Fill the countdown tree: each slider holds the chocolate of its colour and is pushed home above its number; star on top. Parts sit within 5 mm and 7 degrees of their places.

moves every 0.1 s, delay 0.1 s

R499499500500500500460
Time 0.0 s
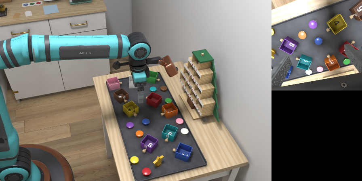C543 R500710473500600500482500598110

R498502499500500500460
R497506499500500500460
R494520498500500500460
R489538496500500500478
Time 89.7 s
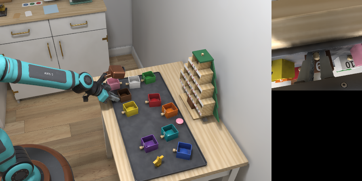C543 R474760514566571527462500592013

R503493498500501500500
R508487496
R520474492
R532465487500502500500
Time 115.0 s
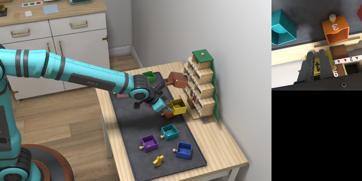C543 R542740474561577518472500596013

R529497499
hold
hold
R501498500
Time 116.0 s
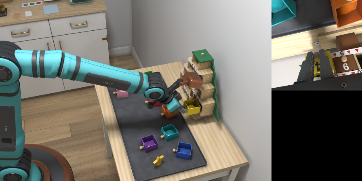C543 R552739474562577517473500596013

R511499503
R513499504500500499500
R515499504500500496500
R516499505501500493500
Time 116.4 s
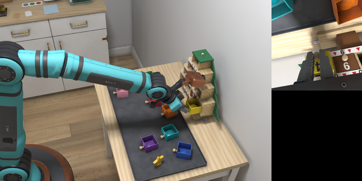C543 R555739474562577517473500596013

R517498505503500490500
R517497505504500488500
R518497505504499488500
R518497506504499487500
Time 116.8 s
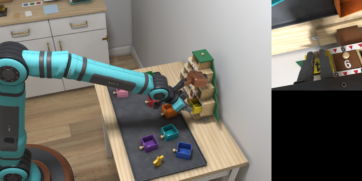C543 R560739476568571519473501596013

R518497506503499487500
R517497505503500488500
R515497504503500489500
R513497503502501492512
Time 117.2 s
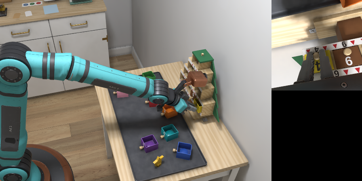C543 R565739477576562521472501596013

R508497502
R503498501501500497500
R500498500
hold
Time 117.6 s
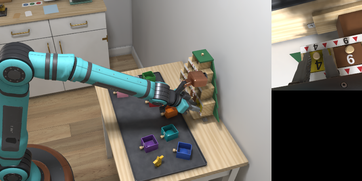C543 R568739478579557522473501596025

hold
hold
hold
hold
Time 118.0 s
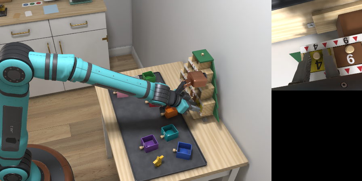C543 R568739478579557522472501596025

R493499498
R487499497
R480498496
R474495497
R464492500500501500500
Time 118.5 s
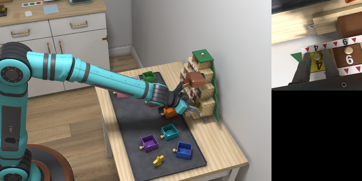C543 R564739477579557523472501596025

R454488505499501501500
R441482510499502502500
R431478514499502503500
R423475516499502503500
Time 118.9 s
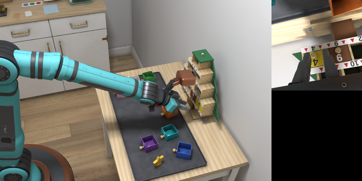C543 R551735479579558521473501596025

R418474517499503503500
R416474517499503503500
R415473517499503503500
R415473517500503503500
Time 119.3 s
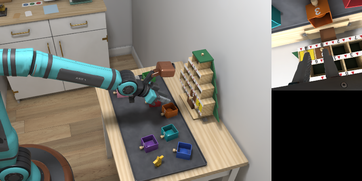C543 R528728484578560519476501597025

R415473518500502503500
R416475519500502504500
R418478523499502504500
R424488532499503505500
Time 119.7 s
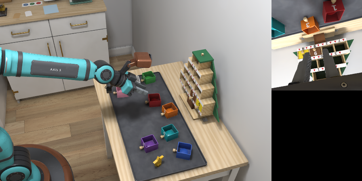C543 R503721490576562517478501598025

R431498542499504505500
R440511554499504506500
R446518562499504506500
R451523566500504506500
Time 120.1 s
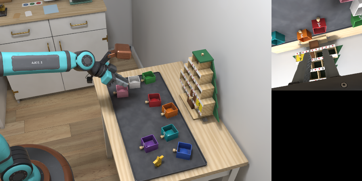C543 R483720502574566513482501598025

R455525564500504506500
R464522553
R473520539500502504500
R484526523
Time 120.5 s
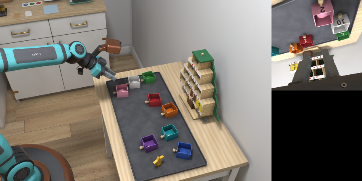C543 R470727520571570510486501599025

R491535512
R496548504
R498555502
R499549501500500500500
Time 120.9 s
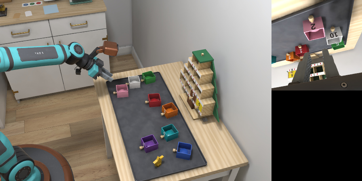C543 R468737524570571509486500599025

R499536500
hold
R499509499
R499503499
